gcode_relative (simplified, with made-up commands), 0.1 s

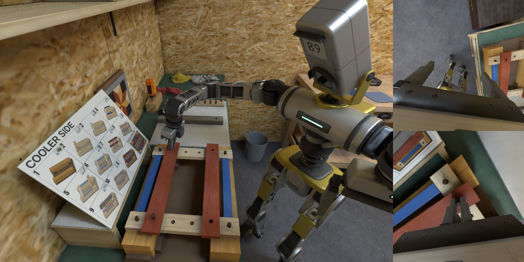R 480 -361 161, 9 -15 -98, -85 -53 0, 10. L 387 264 389, 0 0 -100, 46 -89 0, 110. Base. Camera 729 268 737, -41 -69 -60, -85 52 -1

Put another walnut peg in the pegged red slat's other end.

T1 G91 G1 X0.1 Y0.0 Z0.9 A0.0 B-0.1 C0.0 S26.4
